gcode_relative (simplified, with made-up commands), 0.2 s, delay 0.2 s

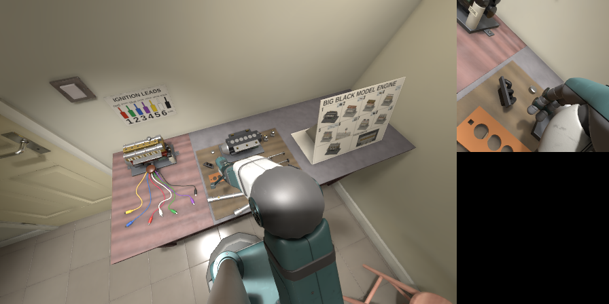R 37 549 961, 0 2 -100, -1 100 2, 68, tips 15 6 125, 24 88 126, 6 88 125. Base. Head 71 60. Camera -37 237 1709, 17 47 -87, 94 -33 0

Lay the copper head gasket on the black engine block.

G91 G1 X0.0 Y0.0 Z0.0 A0.0 B0.0 C0.0 S67.6
